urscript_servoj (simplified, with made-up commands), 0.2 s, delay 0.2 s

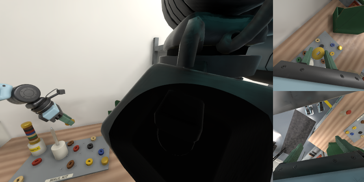R joints 144 9 -68 102 -55 107 -75, 299 13 373, 0 0 -100, 0 100 0, 110. L joints 37 127 -28 112 138 -39 150, 437 501 214, 47 -19 -86, -37 -93 1, 38. Torso joints 415. Base. Camera 196 34 523, 88 34 -34, 36 -93 0
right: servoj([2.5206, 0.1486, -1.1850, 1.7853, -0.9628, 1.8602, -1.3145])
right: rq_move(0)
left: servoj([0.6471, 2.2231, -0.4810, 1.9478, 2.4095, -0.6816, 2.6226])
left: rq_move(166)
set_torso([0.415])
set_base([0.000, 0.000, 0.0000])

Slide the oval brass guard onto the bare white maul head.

right: servoj([2.5209, 0.1479, -1.1855, 1.7846, -0.9636, 1.8605, -1.3149])
left: servoj([0.9104, 2.3715, -0.7845, 2.0447, 2.4433, -0.6713, 2.6374])
left: rq_move(195)
